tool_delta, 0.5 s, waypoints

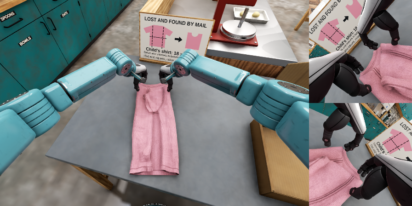R 54 513 508, 0 100 -1, -38 0 92, 45, tips 15 17 124, 21 77 125, 4 77 125. L -65 509 508, 0 100 0, -37 0 -93, 44, tips 15 -17 124, 21 -77 125, 4 -77 125. Base. Head 0 52. Camera 556, 0 79 62, 100 0 0

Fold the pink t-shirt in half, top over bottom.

R500500523500500500501t500500500i500500500m500500500 L501500526500500500501t500499500i500500500m500500500 B500500500
